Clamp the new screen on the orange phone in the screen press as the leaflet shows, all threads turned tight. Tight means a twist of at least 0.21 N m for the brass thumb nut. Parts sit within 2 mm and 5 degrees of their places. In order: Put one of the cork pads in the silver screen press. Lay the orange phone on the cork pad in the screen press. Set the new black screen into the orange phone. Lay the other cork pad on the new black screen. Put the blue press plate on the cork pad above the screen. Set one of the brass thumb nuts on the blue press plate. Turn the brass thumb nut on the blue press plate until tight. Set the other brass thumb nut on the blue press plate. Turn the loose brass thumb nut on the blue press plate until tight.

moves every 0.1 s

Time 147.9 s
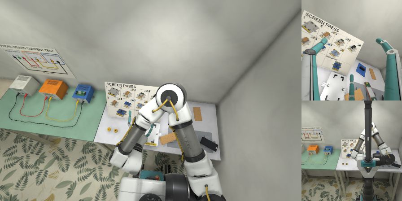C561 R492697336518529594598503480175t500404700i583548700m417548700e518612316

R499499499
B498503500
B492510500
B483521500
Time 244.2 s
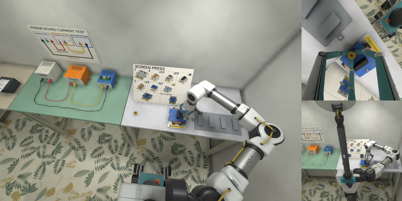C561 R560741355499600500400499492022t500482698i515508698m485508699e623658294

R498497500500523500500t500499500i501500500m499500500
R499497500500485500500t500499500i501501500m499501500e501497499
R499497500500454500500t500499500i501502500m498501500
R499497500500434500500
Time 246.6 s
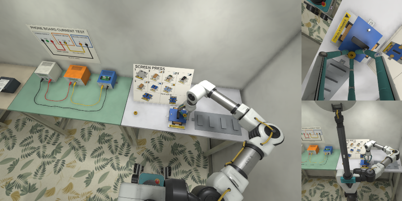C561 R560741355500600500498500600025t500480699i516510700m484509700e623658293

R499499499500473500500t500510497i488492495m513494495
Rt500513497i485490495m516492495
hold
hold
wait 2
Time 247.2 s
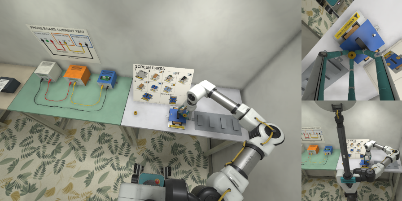C561 R560741355500600500484500599022t500482699i515509699m485508699e623658293

R498499499500525500500
R498499499500550500500
R499499499500568500500e501499498
R499499499500573500500
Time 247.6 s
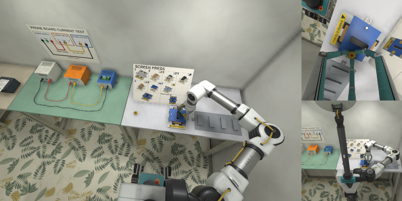C561 R560741355500600500529500596021t500483699i516507699m486510699e623658293

R499499499500575499500i484493495m513490495
R498499499500576499500t500507498i488497497m508492497
R498499500500576499500
R499499499500576500500e501499499
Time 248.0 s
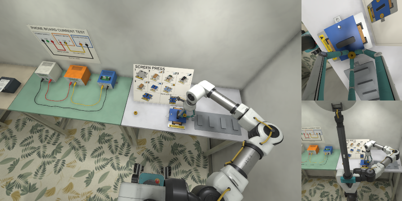C561 R560742356500600500593500538022t500483699i515508699m485509699e623659294

R499499499501576500500m509492496
R499499499501576500500
R499499499500576500500
R499499499500576500500
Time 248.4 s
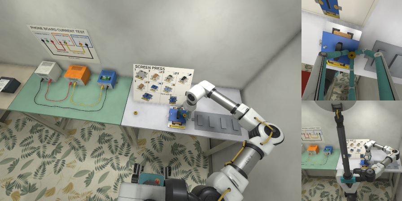C561 R560741356500600500587500451022t500483699i515509699m485509699e623658294

R499499499500576500500e500499500
R499499499500576500500
R498499499500576500500
R498499499500576500500
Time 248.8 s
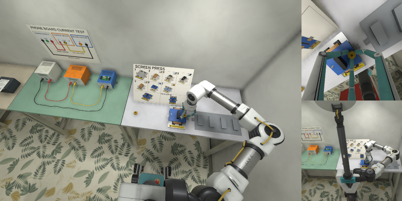C561 R560741355500600500516500401022t500483699i515509699m485509699e623657294

R498499499500575500500e500500500
R498499499500575500500t500509497i487495495m510491496
R498499499500576500500t500510497i485494495m511490496
R499499499500576500500t500511497i483494494m513489495
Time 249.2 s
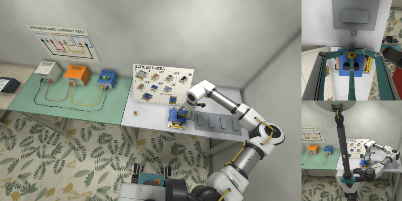C561 R560741355500600500433500426022t500482699i515508699m485509699e623657293

R499499499500576500500e500500499
R498499500500572500500t500508497i488495496m510492496
R498498500500551500500t500503499i496498499m504497499
R499498500500523500500t500499500i501500500m500501500
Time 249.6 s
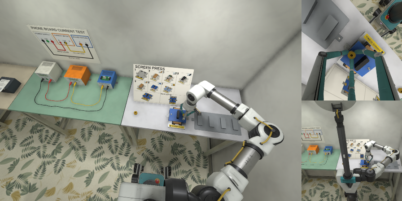C561 R560742356500600500400500498022t500482699i515508699m485508699e623658294

R499497500500485500500t500499500i501501500m499501500
R499498499500454500500t500498500i501502500m498501500
R499497499500434500500t500498500i501501500m497501500e501499499
R499497499500427500500m498501500
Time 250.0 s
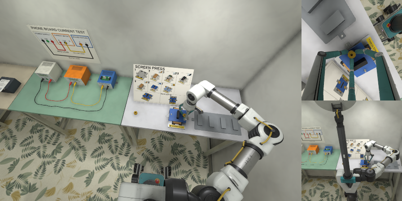C561 R560741356500600500407500462027t500479699i517510699m483510699e623658294

R499497499500425500500i502501500m498501500
R499497499500424500500
R499498499500424500500
R499498499500424500500e501499499
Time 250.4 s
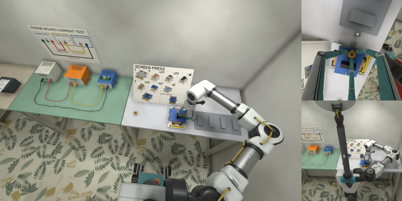C561 R560741356500600499471499404030t500479699i519511699m481511699e623658294

R499498499501424500500
R499498499501424500500t500499500
R499499499501425500500
R499499499500425500500e501500499
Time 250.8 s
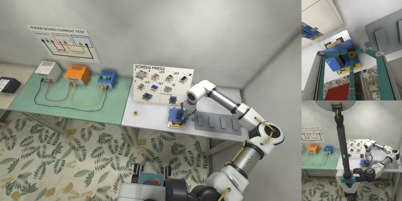C561 R560740356500600500557500418031t500478699i519511699m481511699e623658294

R499499499500424500500
R499498499500424500500
R499499499500424500500
R499499499500424500500e501500499
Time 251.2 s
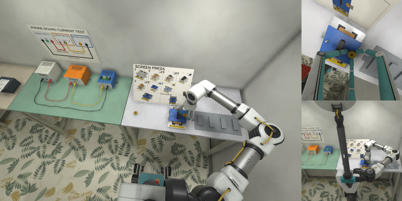C561 R560740355500600500600500493031t500478699i519511699m481511699e623658294

R499500499500424500500
R499500499500424500500
R499501499500424500500
R499501499500425500500t500502500i498499500m502499500e501501499
